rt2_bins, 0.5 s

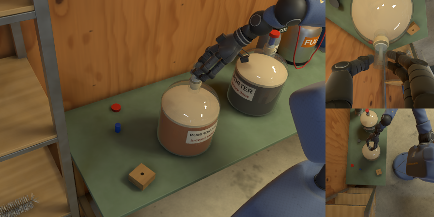R 648 -47 1061, 31 52 -80, -84 54 2, 26, tips 0 -24 176, 15 25 177, -15 24 177. Camera -181 530 1844, 62 -34 -71, -40 -91 9

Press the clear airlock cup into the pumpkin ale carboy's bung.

0 128 129 117 128 128 128 238 128 128 128 128 128 128 128 128 128
